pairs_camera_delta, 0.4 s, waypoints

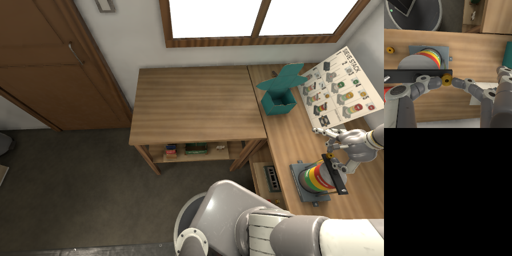R 574 112 699, -1 40 92, -3 -92 40, 19, tips 0 -25 158, 30 113 166, 0 18 161, -30 107 169. Base. Camera 874, 0 -48 -88

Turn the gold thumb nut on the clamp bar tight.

position x=+2 y=+2 z=+0 rotation rx=-0.3 ry=+21.5 rz=+39.5 grip=-15 thumb thumb_x=+0 thumb_y=+9 thumb_z=-4 index index_x=+0 index_y=-12 index_z=+8 middle middle_x=+0 middle_y=-17 middle_z=-9 ring ring_x=+0 ring_y=-9 ring_z=+5 | base forward=+0 left=+0 turn_left=+0.0
